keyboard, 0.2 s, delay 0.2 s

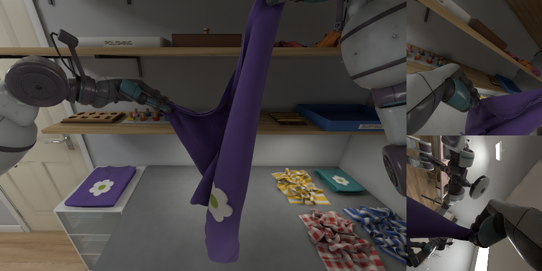R 130 -107 368, -98 20 6, -6 0 -100, 0, tips 21 48 154, 31 63 155, 7 62 153. L -104 120 437, 90 44 -2, -2 -1 -100, 0, tips 19 -48 154, 30 -62 155, 3 -61 154. Base. Head 0 26. Camera 1529, 0 43 90, 100 0 0

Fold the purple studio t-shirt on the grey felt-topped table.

R> d6 f4 s2 L> a12 r23 s7 j3
